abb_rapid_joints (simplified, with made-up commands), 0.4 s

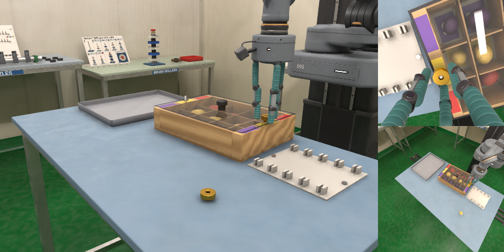R joints -69 86 26 123 -9 35 127, 410 56 94, 0 0 -100, 45 -89 0, 37. Torso joints 792. Base. Camera 1074 562 336, -59 -74 -32, -78 63 0
MoveAbsJ [-69.1,86.3,26.0,123.3,-9.0,35.4,126.8], v10, fine, tool0;
g_MoveTo 36.9;
Set_torso [792.2];
Set_base [0.0,0.0,0.0];

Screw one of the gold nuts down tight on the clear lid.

MoveAbsJ [-64.7,81.7,24.5,126.4,-8.3,33.6,72.0], v50, fine, tool0;
Set_base [0.0,-0.3,0.0];
